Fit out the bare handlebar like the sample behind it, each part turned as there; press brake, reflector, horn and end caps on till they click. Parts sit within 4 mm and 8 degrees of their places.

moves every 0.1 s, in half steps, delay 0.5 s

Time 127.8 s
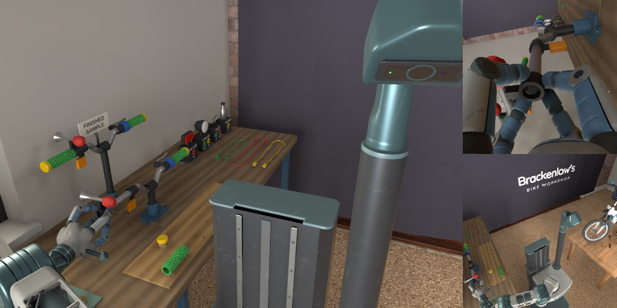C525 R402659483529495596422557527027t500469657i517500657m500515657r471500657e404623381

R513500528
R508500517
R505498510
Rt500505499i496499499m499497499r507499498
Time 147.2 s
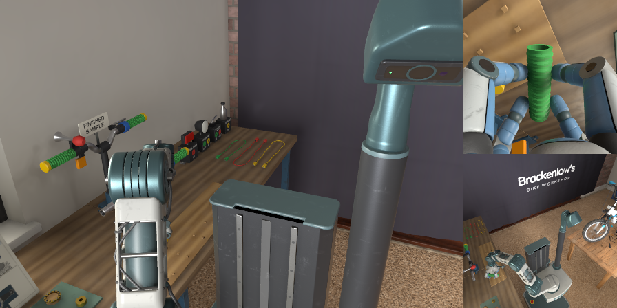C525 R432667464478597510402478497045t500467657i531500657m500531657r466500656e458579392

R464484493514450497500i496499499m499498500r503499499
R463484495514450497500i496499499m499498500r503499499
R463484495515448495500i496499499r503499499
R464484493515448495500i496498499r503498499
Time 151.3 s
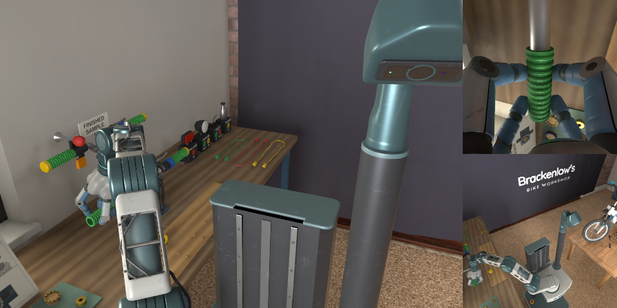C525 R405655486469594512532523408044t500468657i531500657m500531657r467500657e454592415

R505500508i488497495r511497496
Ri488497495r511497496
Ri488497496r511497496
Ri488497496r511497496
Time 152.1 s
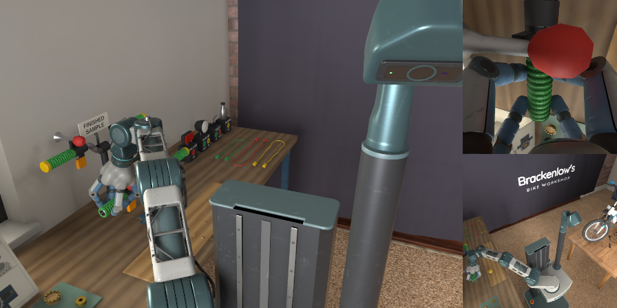C525 R407655493468594511533522408045t500468657i532500657m500532657r466500657e460599426

Rt500495500i505500500m500505500r495500500
Rt500490500i510500500m500510500r491500500
Rt500490500i510500500m500508500r493500500
Rt500495500i506500500m500505500r497500500
Rt500498500i501500500
R500500500
Rt500499501
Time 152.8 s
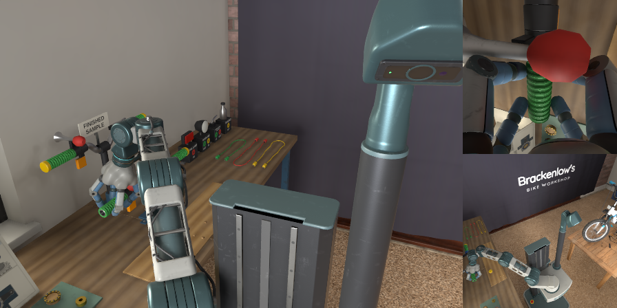C525 R408655494468594512533523408057t500462657i538500657m500538657r461500657e460599426

hold
hold
R501478484
R505456467500502500500t500506500i495500500m500495500r504500500
R517446456497510501500
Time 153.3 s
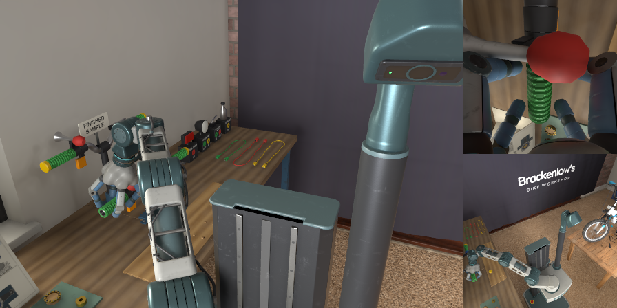C525 R408655493468594512533523408067t500456658i543500657m500543657r457500657e460599426

R529452452493520500500r504500500
R540470461487534501500t500503499i496500499m500496499r504500499
R544486469484546502500t500501499i499500500m500499500r502500500
R548498474484550502500
R550500475484550502500
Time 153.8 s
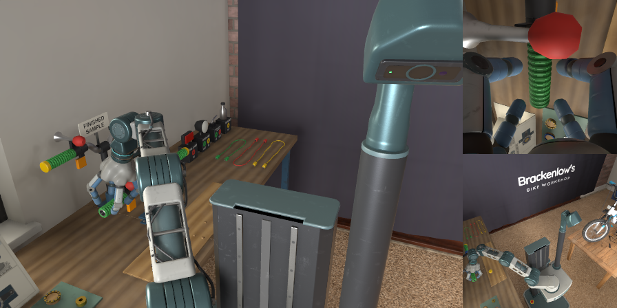C525 R409647488468594512530522407060t500460658i539500657m500539657r460500657e461593420

R548502479484550502500
R546506485484552502500
R543512490487552501500
R539514495487550501500
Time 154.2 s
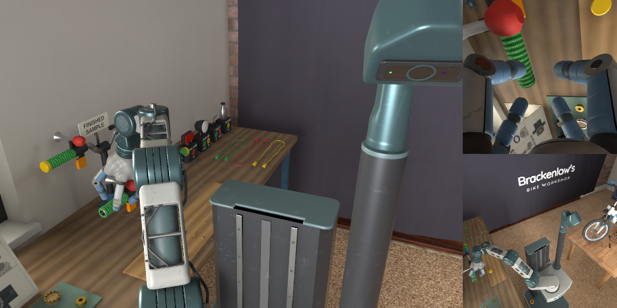C525 R420643480471595513495512401055t500463657i537500657m500537657r463500657e463584409

R535520501487550501500
R532526509486552503500
R526530515486552503500
R523534520489550502500
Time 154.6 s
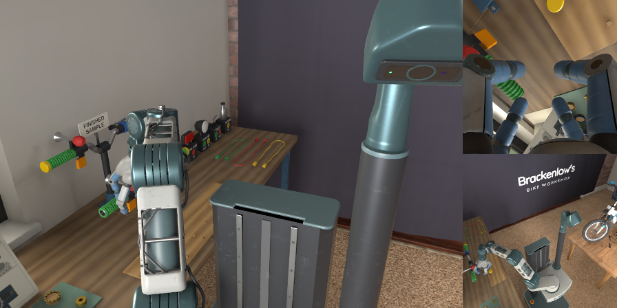C525 R429645477473595514462502408056t500463657i537500657m500537657r463500657e465580402

R520538525489550502500
R517542528489552502500
R518544531491552503500
R516544527491550503500
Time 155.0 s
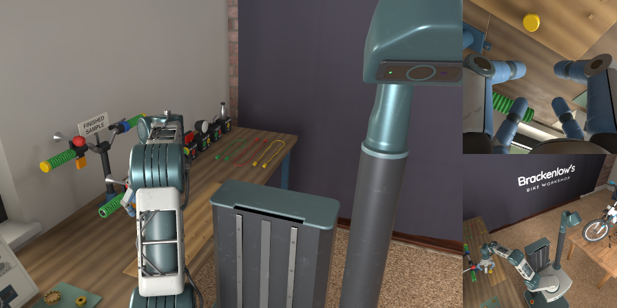C525 R436650479476596513430492429056t500463657i537500657m500537657r463500657e466580402

R514548523493546503500
R512554522494538501500
R507556514497522501500
R505550508e502508516
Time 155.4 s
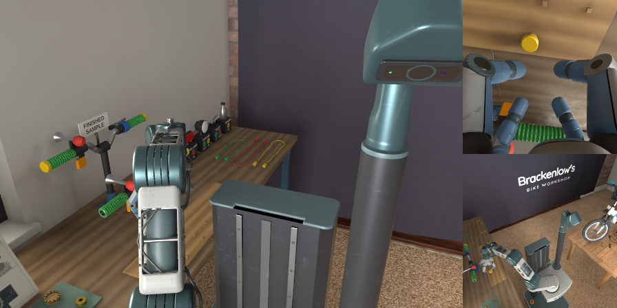C525 R440659485479597514409486462056t500463657i537500657m500537657r463500657e465583407

R502530501
hold
hold
hold
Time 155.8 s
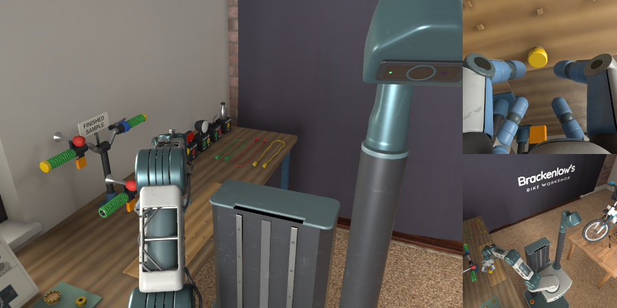C525 R443670489482597514402483489056t500463657i537500657m500537657r463500657e465587412

R500522500t500504500i496500500m500495500r504500500
R499542497
R499542497i496500500r504500500
R501530498502500501500i497500499m500497499
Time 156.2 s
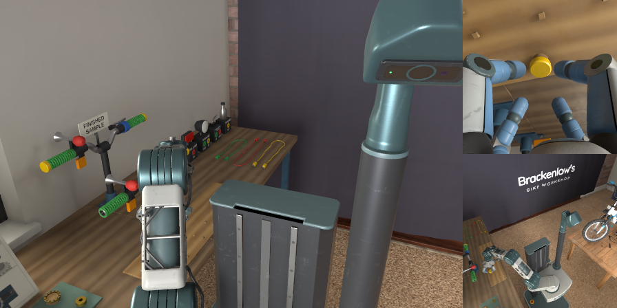C525 R443674489482597515402483489056t500463657i537500657m500537657r463500657e465587413

R500526500t500504499i492500498m500492498r507500498
R500522500t500501500i498500500m500498500r501500500
R500514500t500503500i495500499m500495499r505500499
Rt500499501i503500501m500504501r498500501
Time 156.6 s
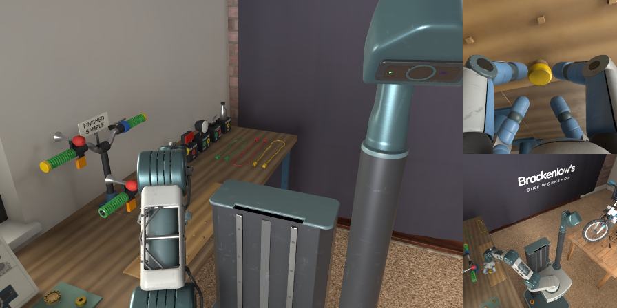C525 R443682489481597515402483489047t500466657i533500657m500533657r467500657e464589414

Ri503500501
Rt500504500i498500501m500498501r502500501
Rm500497501
Rm500496500r504500500
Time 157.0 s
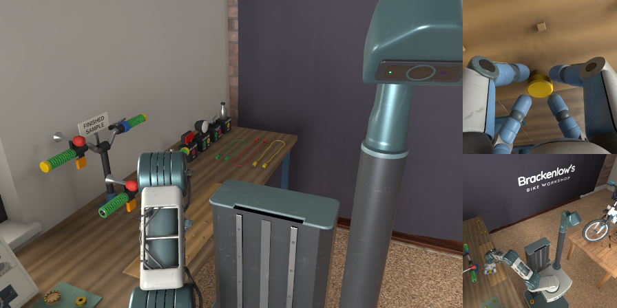C525 R443686489481597515402483489040t500469657i529500656m500528656r471500656e464590415

Rt500504500i496500500m500495500r505500500
Ri496500500m500495500
Rt500504500i495500500m500495500r504500500
Rt500501500i498500499m500497499r502500499
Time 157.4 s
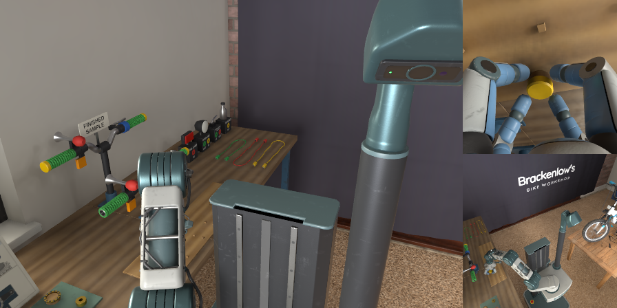C525 R443685489481597515402483489038t500471657i529500657m500529657r471500657e464590415

Rt500504498i493500497m500493496r507500497
Rt500507497i489500495m500488494r512500495
Rt500507497i488500495r512500495
hold
hold
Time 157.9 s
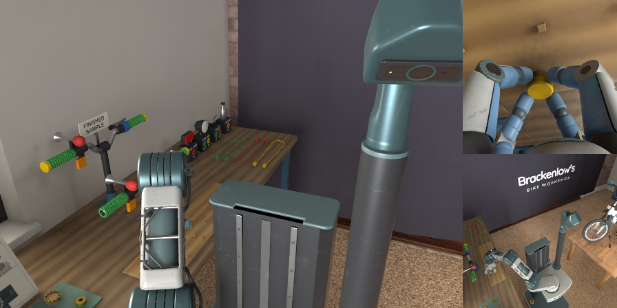C525 R443685489481597516402483489032t500474658i526500658m500525658r474500658e464590415

R500486500
R500472500
R499458497
R497448493503500499500
R490438482518496495500
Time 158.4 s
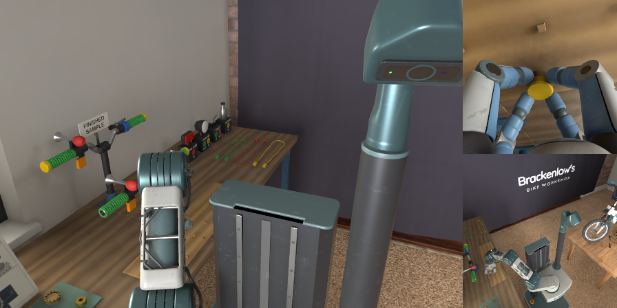C525 R443685489481597515402483489030t500475657i525500657m500524657r475500657e464590415

R483432465534492489500
R473436446543490485500
R471450435545490482500
R467466426548492479500
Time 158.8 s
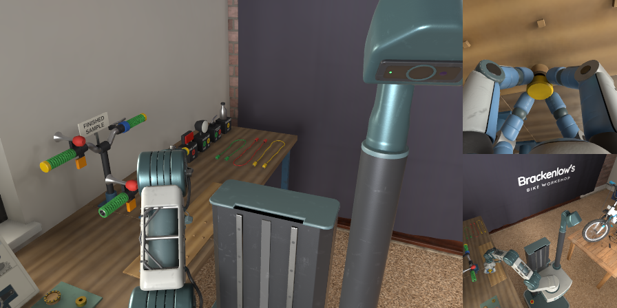C525 R443679489481597516402483489030t500475657i525500657m500524657r475500657e464587412

R462476420546492477500
R458482418545494475500
R458486425545494475500
R454488439546496473500
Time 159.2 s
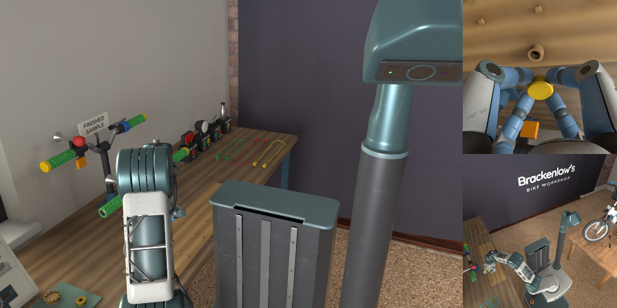C525 R438665481487591539402494480030t500475657i525500657m500524657r475500657e457576387

R449492457545498472500
R442494479543498471500
R437496497543500471500
R432498516543502471500
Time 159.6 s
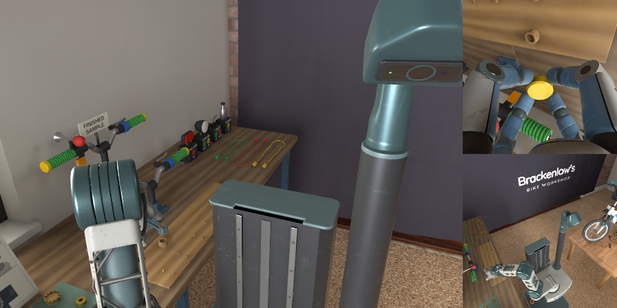C525 R430659464498571570405521477030t500475657i525500657m500524657r475500657e450573362

R427502531544502469500
R427504543543504471500
R431506548540504471500
R441506543534506474500
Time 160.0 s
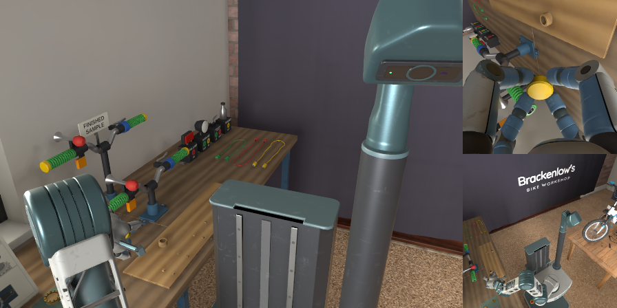C525 R420657458508548587411543484030t500475657i525500657m500524657r475500657e434578359

R456506534526506481500
R476506518515502491500
hold
hold
